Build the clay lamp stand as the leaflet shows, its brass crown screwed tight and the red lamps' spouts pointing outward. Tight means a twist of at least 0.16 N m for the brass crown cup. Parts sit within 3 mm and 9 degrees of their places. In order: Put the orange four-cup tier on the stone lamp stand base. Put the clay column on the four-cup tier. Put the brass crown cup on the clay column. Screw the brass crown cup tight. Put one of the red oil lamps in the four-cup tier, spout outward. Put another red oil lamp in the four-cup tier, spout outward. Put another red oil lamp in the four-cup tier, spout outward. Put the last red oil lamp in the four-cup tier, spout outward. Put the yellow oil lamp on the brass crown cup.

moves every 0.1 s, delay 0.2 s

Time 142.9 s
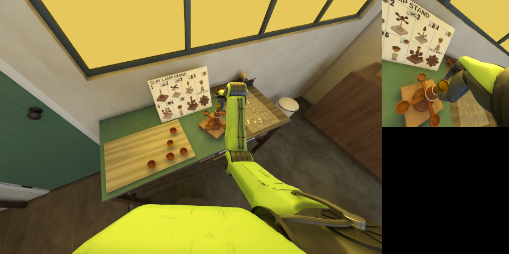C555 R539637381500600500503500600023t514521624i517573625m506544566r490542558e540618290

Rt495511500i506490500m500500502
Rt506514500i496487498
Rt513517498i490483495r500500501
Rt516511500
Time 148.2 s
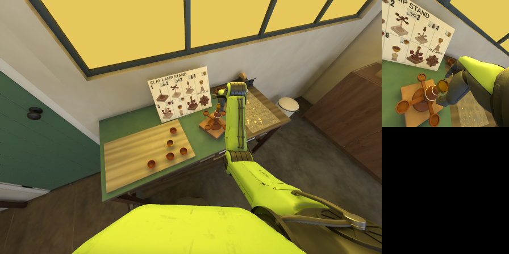C555 R539636381500600500503500600040t515509624i515584626m506544574r490541566e540618290

R499459492
R497463477499499500500
R496481464498498499500
R496514458498497499500
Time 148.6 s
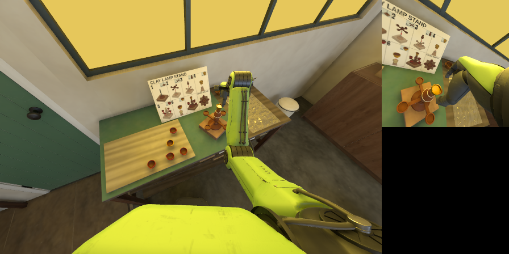C555 R539622378500600500503500600040t515509624i515584626m506544574r490541566e540614294

R496543458498498499500
R496556458497498500500
R496556458497498500500
R496554457
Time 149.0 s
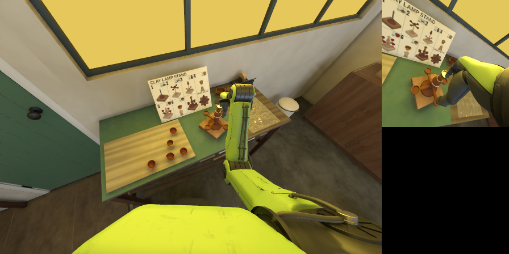C555 R537630361501600498500502600040t515509624i515584626m506544574r490541566e538623283

R497552455498499500500
R497549452498498499500
R497545452
R498537457499499500500
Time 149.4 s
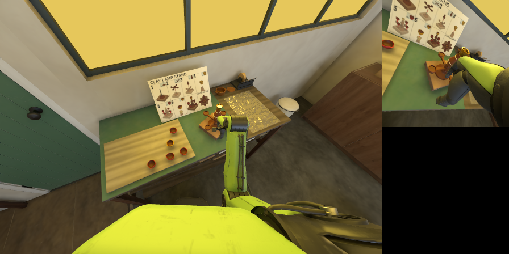C555 R536649345501600495498505600040t515509624i515584626m506544574r490541566e536634259

R498528464
R499519474499500500500
R499512484
R500505493499500500500
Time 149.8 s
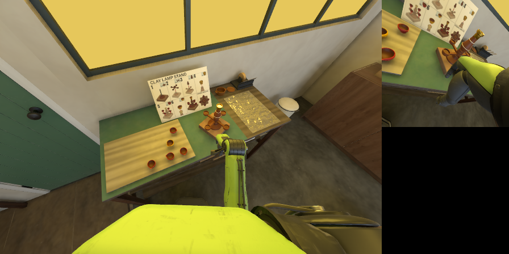C555 R535666326502600494497506600040t515509624i515584626m506544574r490541566e535637237

hold
hold
hold
hold
B500500502
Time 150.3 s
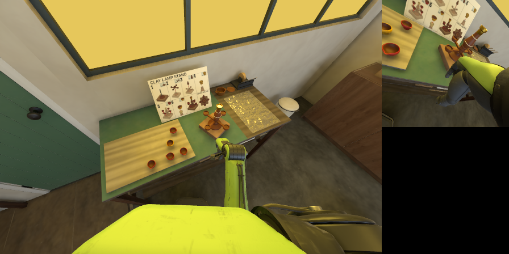C555 R535668323502600493497507600040t515509624i515584626m506544574r490541566e534637231

B500500508
B500500518
B500500530
R499500501 B500500540
R499500501500499500500 B500500550
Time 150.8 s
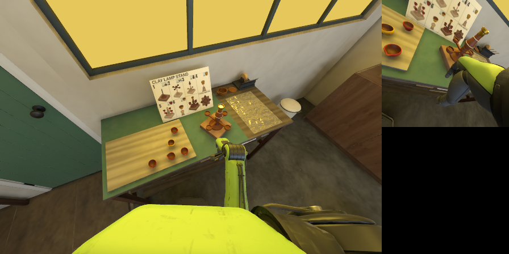C555 R535668323502600493497507600040t515509624i515584626m506544574r490541566e534637232

R499500500 B500500558
R499500500 B500500566
B500500572
B500500577
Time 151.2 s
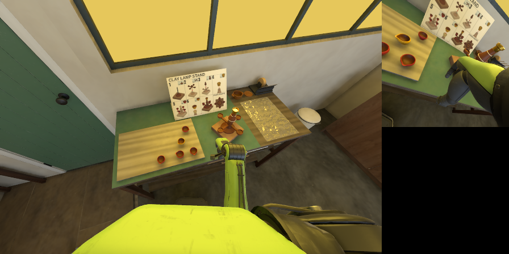C555 R535668323502600493496507600040t515509624i515584626m506544574r490541566e534637232

B500500579
B500500581
B500500582
B500500581
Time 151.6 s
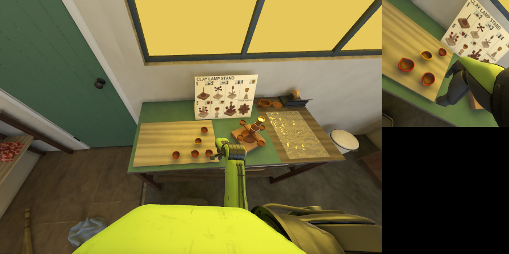C555 R534668323502600493496507600040t515509624i515584626m506544574r490541566e534637232

B500500578
B500500574
B500500568
B500500561
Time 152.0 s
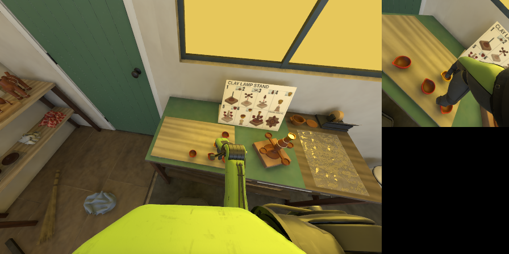C555 R534668323502600493496507600040t515509624i515584626m506544574r490541566e534637233

B500500553
B500500543
B500500533
B500500523
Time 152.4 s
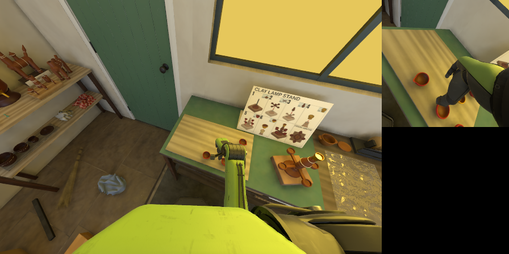C555 R535668323502600493496507600040t515509624i515584626m506544574r490541566e534637232

B500500512
R501500499
hold
hold
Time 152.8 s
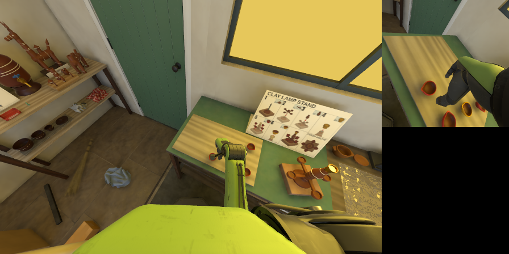C555 R535668323502600493496507600040t515509624i515584626m506544574r490541566e534637232

hold
R500500500500500500500
Rt500499500i500501500m500499501
R500500500t500494501i502507501m499501514
Rt500487500i505515500m499511534
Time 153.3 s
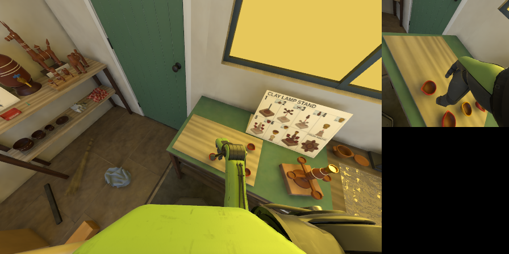C555 R535668323502600493496507600040t515509624i515584626m506544574r490541566e534637232

Rt500482499i507515500m499542546
Rt501485498i506513498m501555534
Ri504507498m501549515
Rm501526502
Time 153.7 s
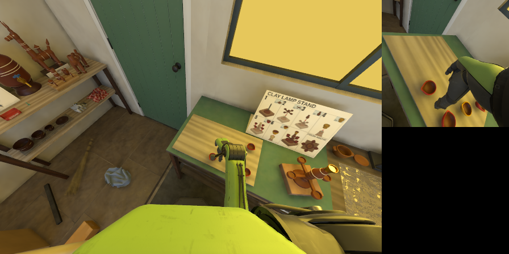C555 R535668323502600493496507600066t515497625i520599626m505556610r490541566e534637232

Rm501511500
Ri500499500m500499500
R496503500500499500500t500508501i500487501m500489500
R491509500499498501500t500511501i500484501m500488500
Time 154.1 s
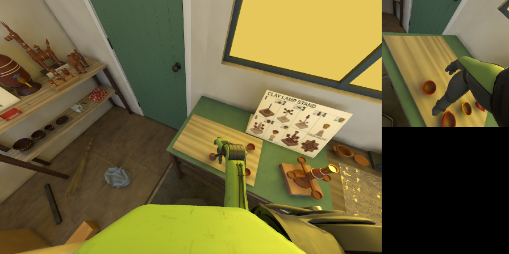C555 R535668323502600493496507600096t515488623i524605624m506605625r490541566e534637232

R488516499499497501500t499514501i500486501m500488500
R487522499499497501500t499512500i500494500m500489500
R491523499t500510500i500495500m500495500
R496519500t500505500i500496500m500495500
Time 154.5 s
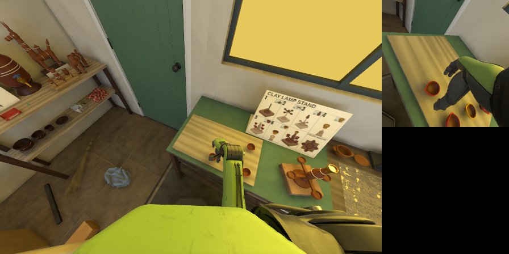C555 R532672323502600492493508599077t515499624i524590625m506593625r490541566e532636231

R499514500t500504500
R500510500t500511500i500494500m500493499r500500498
R500507500t500503500i500498500m500498500r500499500
R500505500t500498500i500501500m500501500
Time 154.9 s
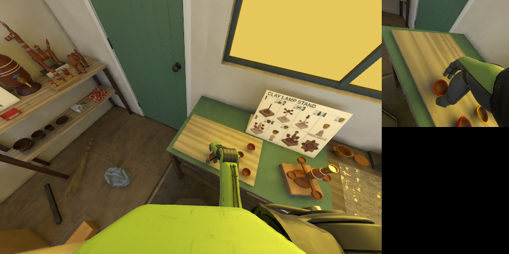C555 R529680322501600492492509599062t515508624i523585625m506585625r490541566e530636230

R500503500r500500501
R500502500
hold
hold
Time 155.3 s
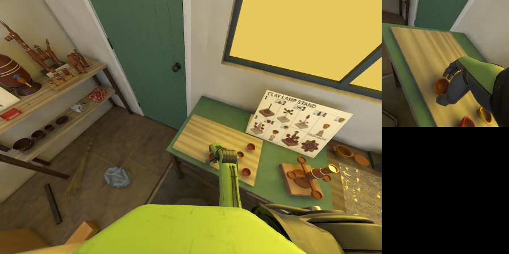C555 R529683322501600492492508599058t515510625i524584625m506584625r490540566e530636230

R500500500t500501500i500499500m500499500
Rt500505500i500495500m500495500
hold
Rt500505500i500495500m500495500
Rt500504500i500495500m500495500
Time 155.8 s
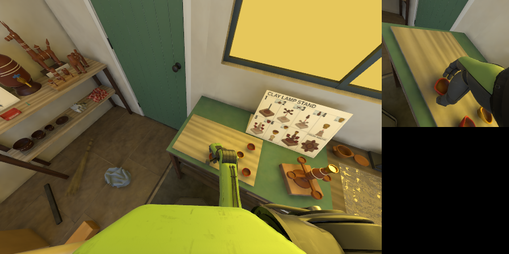C555 R529683322501600492492508599055t515512625i524581625m506582625r490540566e530636230

Rt500504500i500495500m500495500
Rt500504500i500495500m500495500
Rt500504500i500495500m500495500
Rt500504500i500495500m500495500
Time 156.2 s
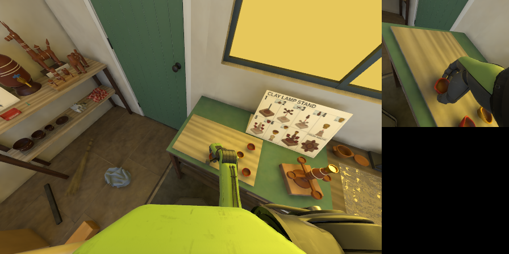C555 R529683322501600492492508599044t515517625i524575625m506575625r490540566e530636230

Rt500505500i500495500m500495500
Rt500500499i500499500m500495500
Rt500503500i500498500m500499500
Rt501508499i500497499m500499499r500500499
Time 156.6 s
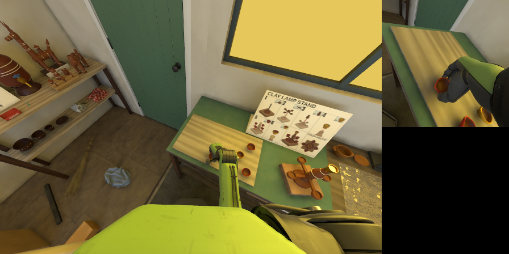C555 R529683322501600492492508599037t515519625i524571626m506570625r490540566e530636230

Rt501513498i499495499m500497499r500500497
Rt501510498m500497499
R500496500i499494499m500496499r500500497
R500490500m500495499r500500497
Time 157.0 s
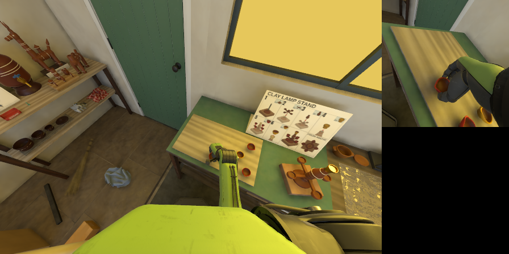C555 R529683322501600492492508599035t515521624i524571626m506570625r490540564e530636230

R500481500t500509499i500493499
R501471500499500501500r500500497
R508466502496506502500t500510499
R518465504492513503500t501511498r500501497
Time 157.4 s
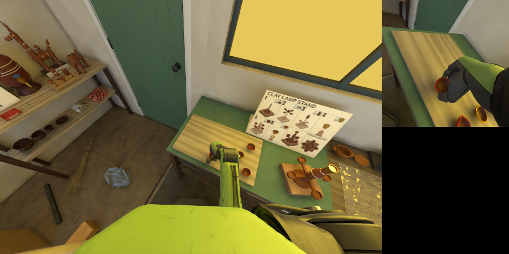C555 R530677322501600492492508599035t515520624i524571626m506569625r490540561e530636230

R528475507489520503500t501512498m500496498r500501497
R535489510488525502500t501513497i499493498m500495498
R539500513488528501500t501513498r500501498
R542504514490529500500
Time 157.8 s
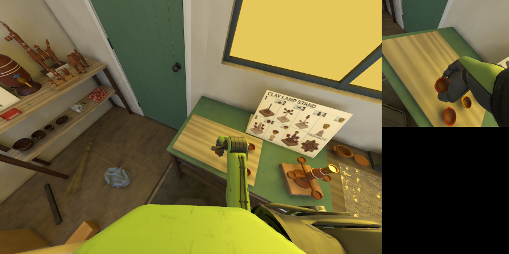C555 R538665324494598481513520597035t515520624i524570626m506569625r490541557e537637239

R544504514492529498500r500502499
R546503513493529497500
R548502512494529497500
R549500511496529496500
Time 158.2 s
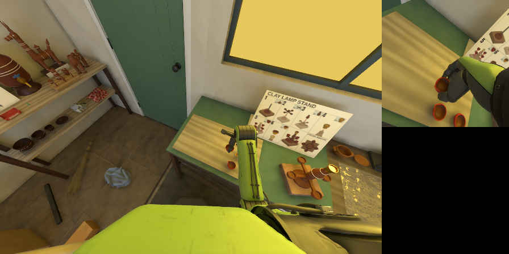C555 R555667329483594472551533580034t515520625i524570625m506569625r490543556e551635251

R550498509497530495500
R552497507498530495500
R552495506499529494500
R552493504500529493500
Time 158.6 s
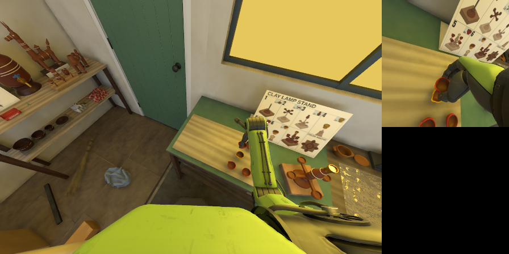C555 R575667333477594474581533548034t515520625i524570625m506569625r490544555e563630260

R553491501500529493500
R553490499501529493500
R553489497501529492500
R552487495502529492500
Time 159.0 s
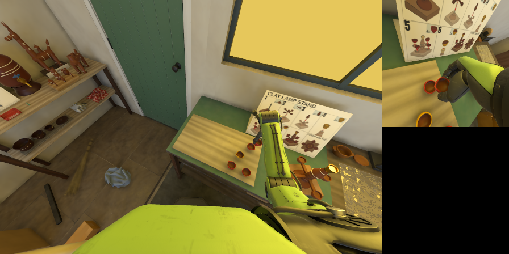C555 R596664335476596484596525510034t515520625i524570625m506569625r490544555e574623266

R552485492502529491500
R551484489503528491500
R545485488503526492500
R538486488502522493500
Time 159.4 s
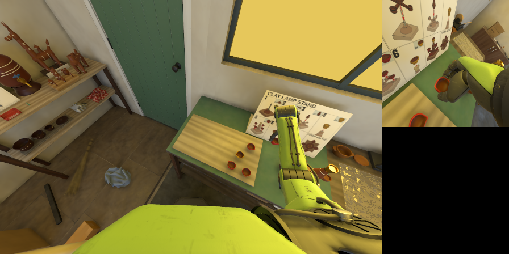C555 R619659333483598495594515468034t515520625i524570625m506569625r490544555e583615271

R528489489502516494500t502513498
R519492492501511496500
R510495495501507498500
hold
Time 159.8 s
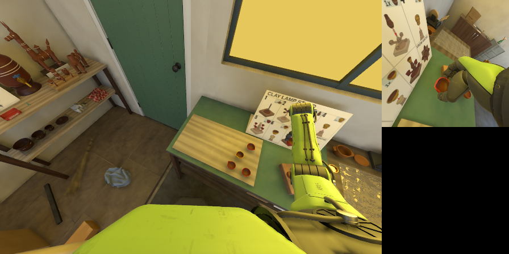C555 R633654329492600502582508443034t515520625i524570625m506569625r490544555e590608273

R500500498500500499500
R500500499
hold
B500500495
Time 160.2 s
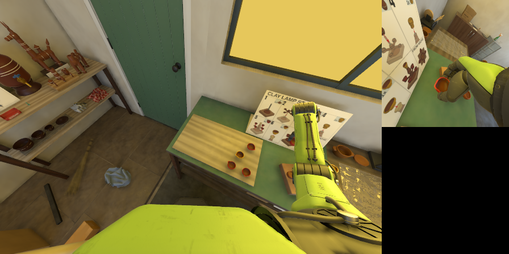C555 R635653328494600503580507440034t515521625i524571625m506569625r490544555e591607273

B500500481
B500500465
R501500498 B500500461
B500500471
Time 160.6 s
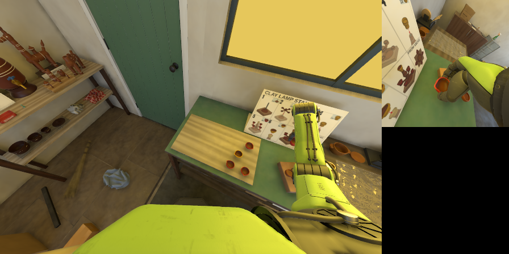C555 R636653328494600503580506440034t515521625i524571625m506569625r490544555e591607274

hold
R497499503
hold
R499500500
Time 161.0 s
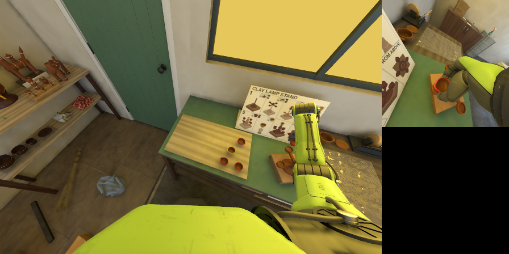C555 R636653329494600503580507440034t515521625i524571625m506569625r490544555e591607273

hold
hold
hold
hold
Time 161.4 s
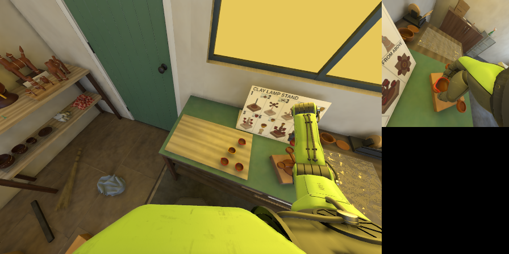C555 R635653328494600503580507440034t515521625i524571625m506569625r490544555e591607273

hold
hold
hold
R502505496500500499500
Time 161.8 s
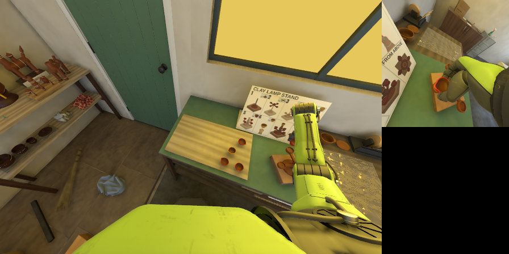C555 R636653328494600503580507440034t515521625i524571625m506569625r490544555e591607273

R503510493500500498500
R504514492501500497500
R503514493
R502512496
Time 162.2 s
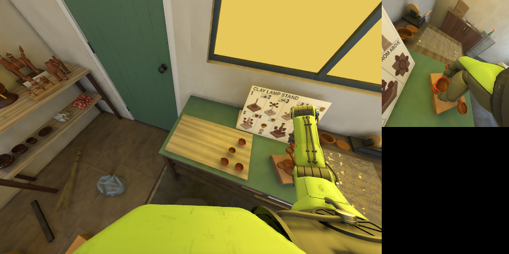C555 R637656327496600503580505440034t516521625i524571625m506569625r490544555e591608271

R500510499
R499507500
R499504500500499500500
hold
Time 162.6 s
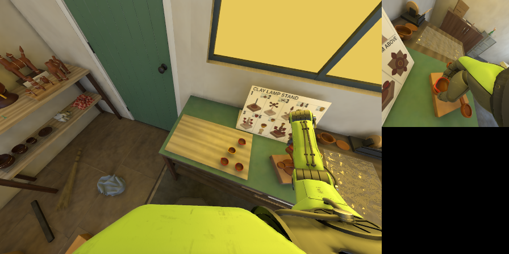C555 R637661325497600504580505440034t516521625i524571625m506569625r490544555e591610269

R500500500
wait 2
R500501500
R501502499
R501503498
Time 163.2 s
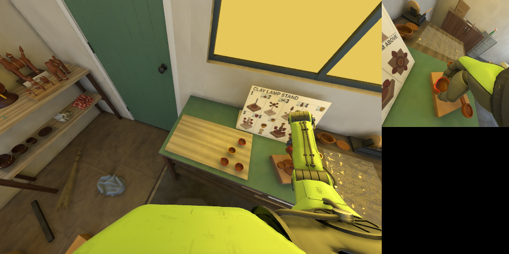C555 R637662325497600504580505441034t516521625i524571625m506569625r490544555e590610269

R501503498
R500503499
R500503499
R499503500
